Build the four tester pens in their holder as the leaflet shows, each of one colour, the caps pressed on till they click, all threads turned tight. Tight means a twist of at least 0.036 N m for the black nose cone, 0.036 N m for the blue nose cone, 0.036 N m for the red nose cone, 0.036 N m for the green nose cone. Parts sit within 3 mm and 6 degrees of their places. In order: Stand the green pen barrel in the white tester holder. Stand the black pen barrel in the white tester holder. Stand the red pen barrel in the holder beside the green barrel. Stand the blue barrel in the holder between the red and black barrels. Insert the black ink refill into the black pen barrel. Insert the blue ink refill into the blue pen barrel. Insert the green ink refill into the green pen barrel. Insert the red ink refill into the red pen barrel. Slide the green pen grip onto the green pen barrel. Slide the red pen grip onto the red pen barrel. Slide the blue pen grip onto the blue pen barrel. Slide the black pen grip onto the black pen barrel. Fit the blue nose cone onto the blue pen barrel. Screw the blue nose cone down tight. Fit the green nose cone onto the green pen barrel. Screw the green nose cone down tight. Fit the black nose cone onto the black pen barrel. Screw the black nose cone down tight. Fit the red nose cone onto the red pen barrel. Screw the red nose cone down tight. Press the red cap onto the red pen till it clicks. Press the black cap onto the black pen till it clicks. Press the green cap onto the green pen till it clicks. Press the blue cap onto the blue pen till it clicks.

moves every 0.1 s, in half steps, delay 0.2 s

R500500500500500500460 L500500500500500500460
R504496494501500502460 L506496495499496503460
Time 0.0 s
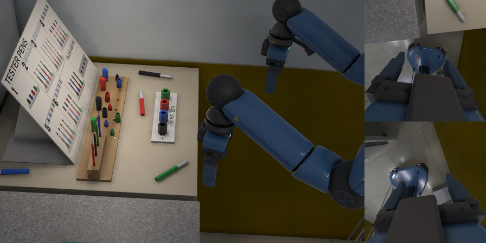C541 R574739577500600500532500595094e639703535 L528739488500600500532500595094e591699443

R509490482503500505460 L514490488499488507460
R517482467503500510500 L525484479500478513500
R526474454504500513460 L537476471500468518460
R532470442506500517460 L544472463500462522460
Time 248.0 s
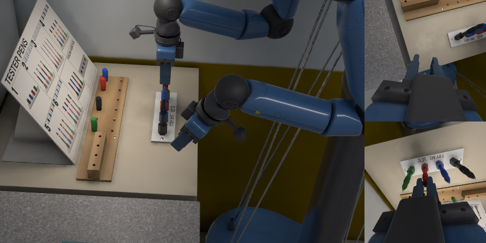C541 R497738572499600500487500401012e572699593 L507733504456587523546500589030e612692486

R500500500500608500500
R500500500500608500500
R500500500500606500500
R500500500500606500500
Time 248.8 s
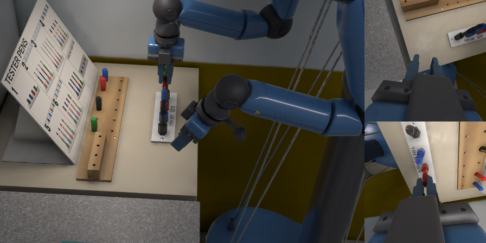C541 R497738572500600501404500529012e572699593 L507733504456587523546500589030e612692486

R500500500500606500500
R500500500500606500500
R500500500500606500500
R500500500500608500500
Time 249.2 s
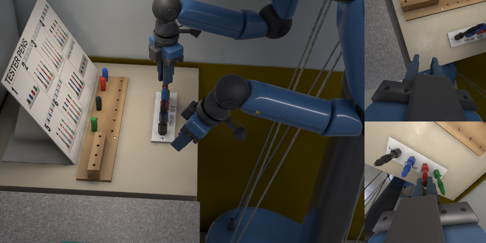C541 R498738572501600500456500590012e571699593 L507733504456587523546500589030e612692486

R500500500500608500500
R500500500501606502500
R500500500501606502500
R500500500500606500500
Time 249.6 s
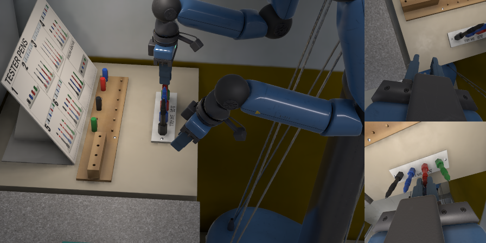C541 R498738572501600499537500593012e572699593 L507733504456587523546500589030e612692486

R500500500500608500500
R500500500500608500500
R500500500500606500500
R500500500500606500500
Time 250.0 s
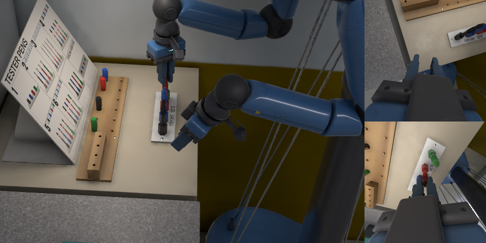C541 R498738572500600499594500535012e572699593 L507733504456587523546500589030e612692486

R500500500500606500500
R500500500500608500500
R500500500500608500500
R500500500500598500500
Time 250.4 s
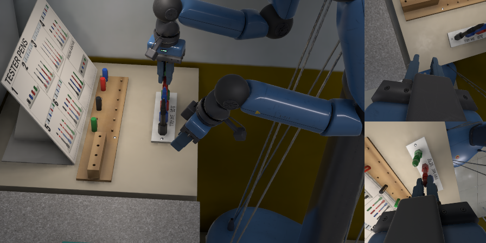C541 R497738572500600499590500455012e572699594 L507733504456587523546500589030e612692486

R500500500501560502500
R500500500501520502500
hold
hold
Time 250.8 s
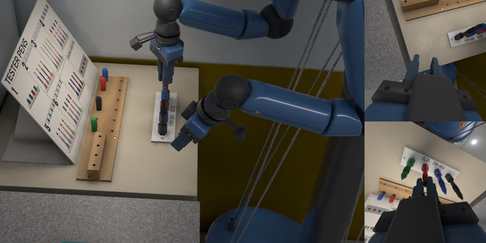C541 R498738572499600500550500414012e572699594 L507733504456587523546500589030e612692486

R500500500500500500507
hold
hold
hold
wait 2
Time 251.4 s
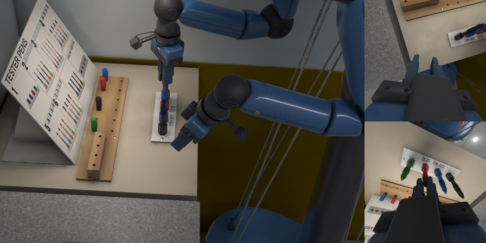C541 R497738572499600500550500413019e572699594 L507733504456587523546500589030e612692486

R500500500500476500500
R500500500500432500500
R500498500500402500500
R500498500500394500500
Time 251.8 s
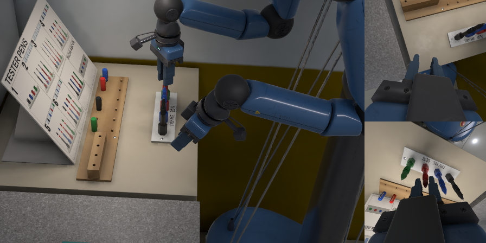C541 R498738572499600500556500417019e573699594 L507733504456587523546500589030e612692486

R500500500499394498500
R500500500499394498500
R502500499500392500500
R503500501500392500500
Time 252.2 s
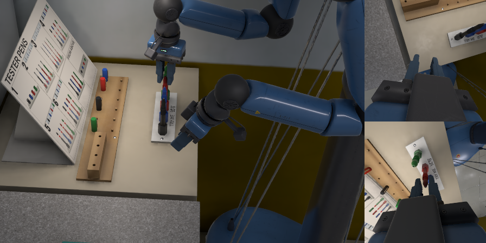C541 R497738572500600499600500492019e572699593 L507733504456587523546500589030e612692486

R501500502500394500500
R500498500500394500500
R500498500500394500500
R500500500499392498500
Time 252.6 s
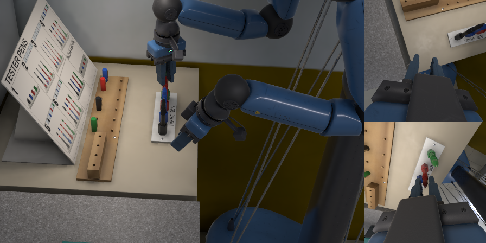C541 R498738572501600499573500568019e572699593 L507733504456587523546500589030e612692486

R500500500499392498500
R500500500500394500500
R500500500500394500500
R501500502500394500500
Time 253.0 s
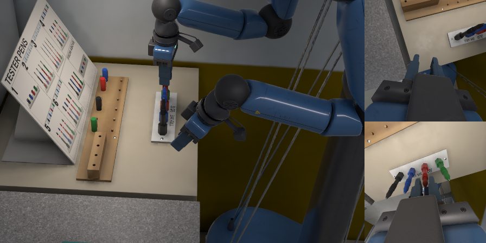C541 R498738572502600500499500600019e571699593 L507733504456587523546500589030e612692486

R501498502500394500500
R500498500500392500500
R500500500500392500500
R500500500500394500500
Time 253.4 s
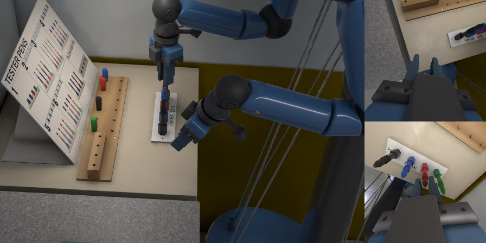C541 R498738572501600501426500567019e571699593 L507733504456587523546500589030e612692486

R500500500500394500500
R500500500500394500500
R500500500500394500500
R500500500500392500500
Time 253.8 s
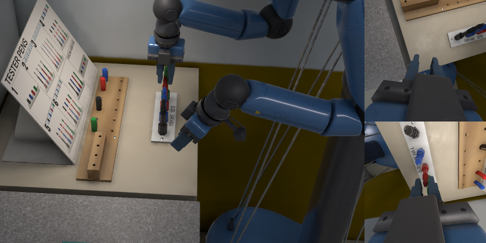C541 R498738572500600501400500491019e572699593 L507733504456587523546500589030e612692486

R500500500500392500500
R500500500500394500500
R500498500500394500500
R500498500500394500500
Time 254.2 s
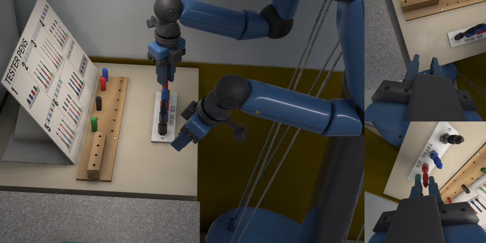C541 R498738572499600501439500420019e573699594 L507733504456587523546500589030e612692486

R500500500500418500500
R500500500500462500500
R500500500500490500500
hold
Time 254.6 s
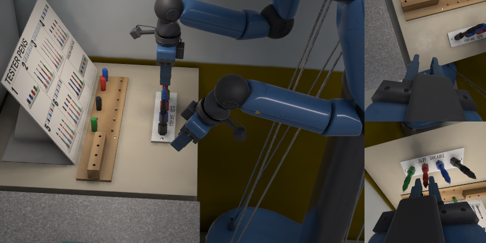C541 R498738572499600500502500400019e573699594 L507733504456587523546500589030e612692486

hold
R500498500500502500496
hold
hold
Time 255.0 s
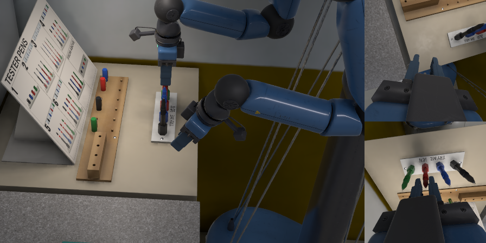C541 R498738572499600500503500400019e573699594 L507733504456587523546500589030e612692486

hold
hold
R500500500500500500496
hold
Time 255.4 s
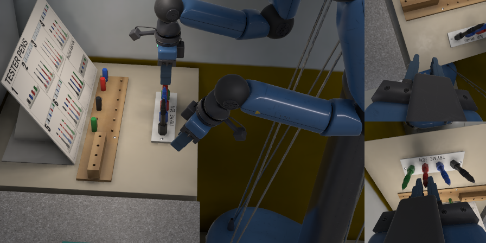C541 R498738572499600500503500400015e573699594 L507733504456587523546500589030e612692486

R500500500500500500497
hold
hold
R500500500500524500500
R500500500500570500500
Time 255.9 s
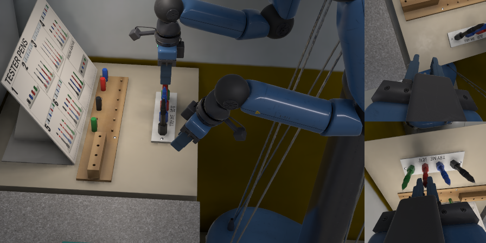C541 R498738572499600500503500400012e573699594 L507733504456587523546500589030e612692486

R500500500500602500500
R500500500500610500500
R500500500500610500500
R500500500500610500500
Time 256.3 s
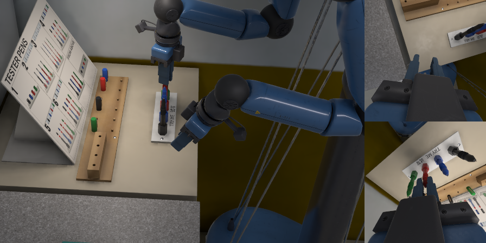C541 R498738572499600501440500420012e572699593 L507733504456587523546500589030e612692486

R500500500500610500500
R500500500500610500500
R500500500501612502500
R500500500501612502500
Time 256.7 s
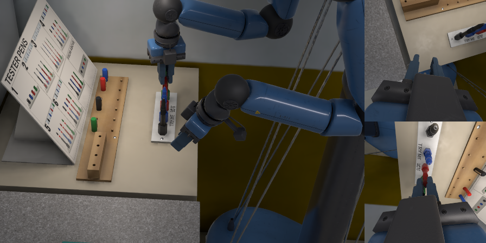C541 R498738572501600501400501493012e572699593 L507733504456587523546500589030e612692486

R500500500500610500500
R500500500500610500500
R500500500500610500500
R500500500500610500500
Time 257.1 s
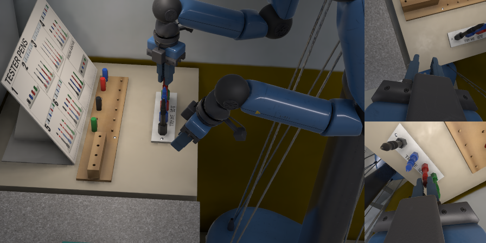C541 R498738572501600501430500571012e571699593 L507733504456587523546500589030e612692486

R500500500500612500500
R500500500500612500500
R500500500500610500500
R500500500500610500500
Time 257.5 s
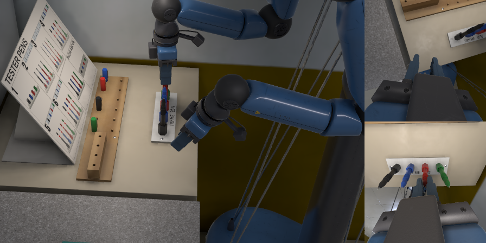C541 R498738572502600500508500600012e571699593 L507733504456587523546500589030e612692486

R500500500500610500500
R500500500500610500500
R500500500502612499500
R500500500502612499500
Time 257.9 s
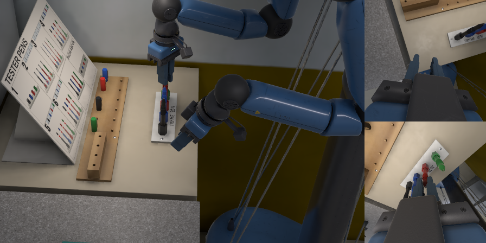C541 R497738572501600499580500560012e572699593 L507733505456587523546500589030e612692486

R500500500500610500500
R500500500501610502500
R500500500500586500500
R500500500500542500500
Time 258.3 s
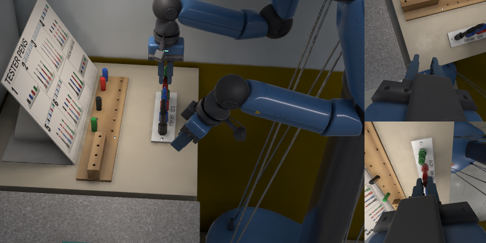C541 R497738572500600499599500489012e572699594 L507733504456587523546500589030e612692486

hold
hold
R500500500500476500500
R500500500500458500500
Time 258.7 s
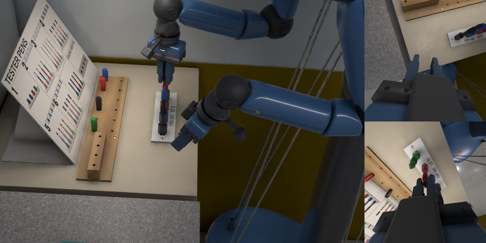C541 R498738572500600499592500461012e572699594 L507733504456587523546500589030e612692486

R500500500500470500500
hold
R500500500500498500500
hold
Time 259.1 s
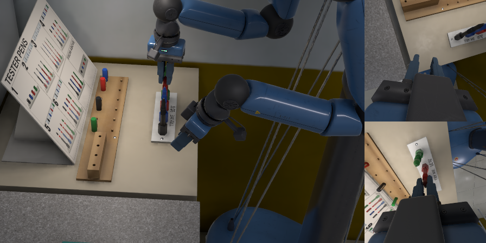C541 R498738572500600499598500481012e572699594 L507733504456587523546500589030e612692486

R500500500500500500513
hold
hold
hold
R500496500
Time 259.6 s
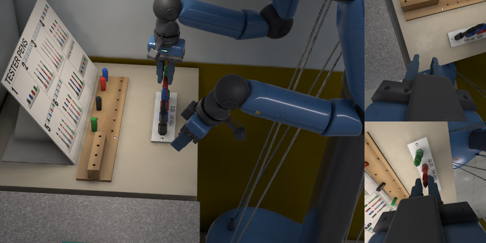C541 R497738572500600499598500482025e572699594 L507733504456587523546500589030e612692486

R500476500499500503500
R500458500498500505500
R493460504499494507500
R482470509500486509500
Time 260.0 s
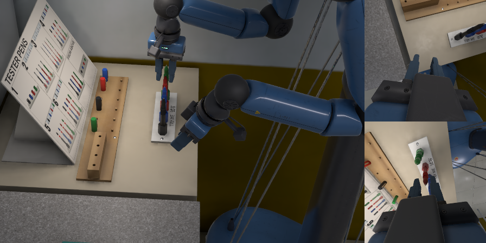C541 R497733572498600498598502482025e572699594 L507733504456587523546500589030e612692486

R468480516499478516500
R457488521499472525500
R448496526502466535500
R443504528503462543500
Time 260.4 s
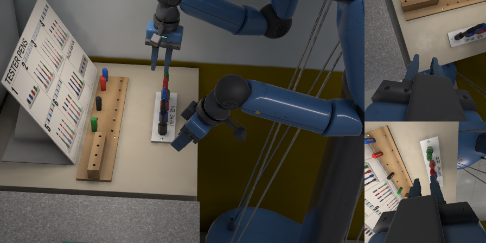C541 R491728575486599496599514497025e572699594 L507733504456587523546500589030e612692486

R440514527505460547500
R440524527511456544500
R436536529522454531500
R432542529531454518500
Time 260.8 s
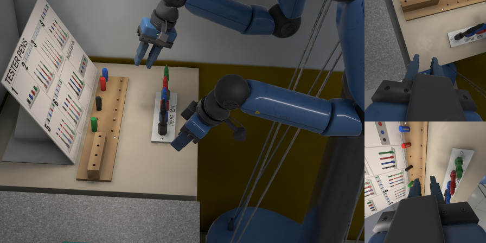C541 R479731581460591492588541524025e578699596 L507733505456587523546500589030e612692486

R433544527537454497500
R439544526539458480500
R445538525535464472500
R452534524531468469500
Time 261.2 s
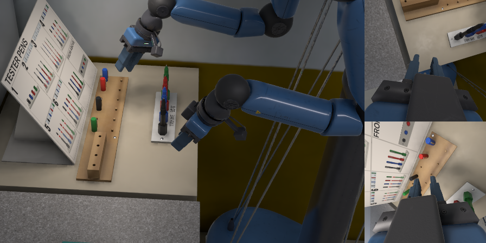C541 R463741588458591500568531566025e566698595 L507733504456587523546500589030e612692486

R455530522525470474500
R462526519519474480500
R471518514513480489500
R480512510507486496500
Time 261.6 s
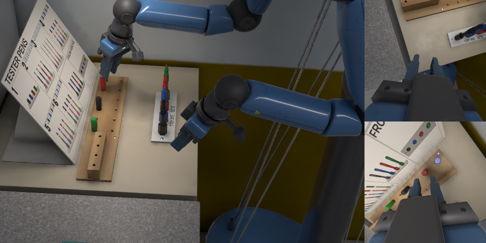C541 R453749593476597511554504584025e546693593 L507733504456587523546500589030e612692486

R491506504
R498500501
hold
hold
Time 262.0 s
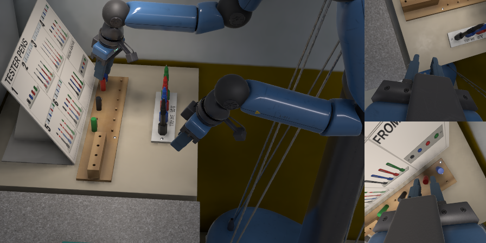C541 R450750594477597513548500587025e543691593 L507733505456587523546500589030e612692486

R500512500
R500522500
R498526501
R498528501
R500520500
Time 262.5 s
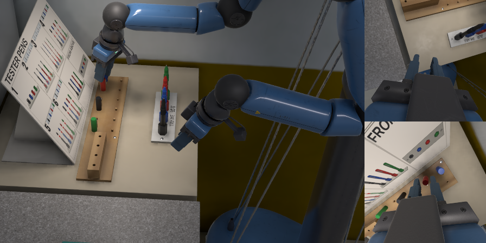C541 R450754594477597513549500587025e543691593 L507733504456587523546500589030e612692486

R502512499
hold
hold
hold
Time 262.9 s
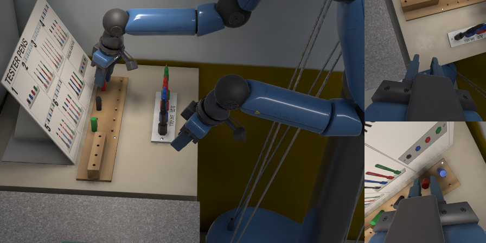C541 R450758594477597513549500587025e542691593 L507733504456587523546500589030e612692486

R500500500500500500475
hold
hold
hold
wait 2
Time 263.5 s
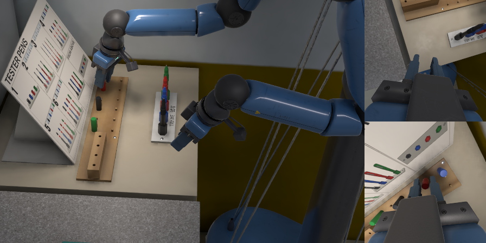C541 R450758594477597513549500587016e542691593 L507733504456587523546500589030e612692486

R500492500
R500480500
R507468496498500501500
R520460490496498504500
